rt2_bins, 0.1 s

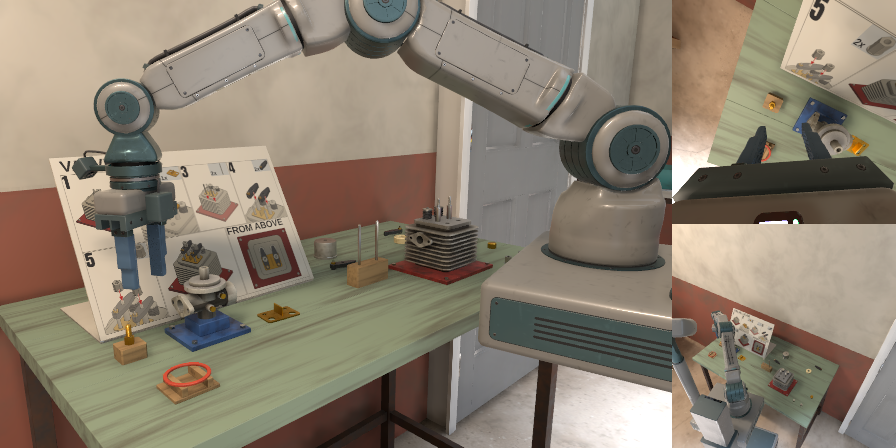R 573 420 118, -1 -1 -100, 29 -96 0, 50. Base. Camera -27 839 336, 54 -81 -21, -83 -56 0

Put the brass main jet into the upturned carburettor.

0 129 132 121 128 128 128 140 128 128 128
